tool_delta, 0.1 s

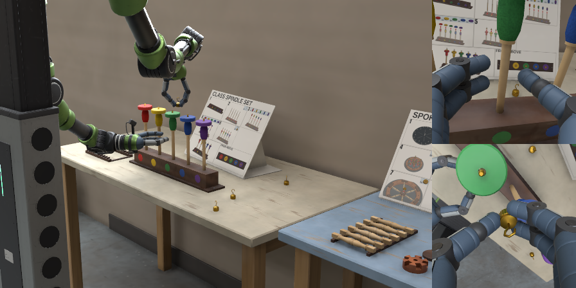R -144 450 2228, 8 100 1, 99 -8 8, 7, tips 0 -11 145, 12 11 146, -12 14 146. L -205 590 2245, 87 1 50, 50 0 -87, 28, tips 0 23 146, 12 -22 146, -12 -22 146. Base. Camera 740, 0 26 96, 100 0 0

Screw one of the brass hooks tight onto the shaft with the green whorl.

R526480506500501488493t500507497i500492497m500492497 L500500500500500500501t500501500i500500501m500500500 B500500500
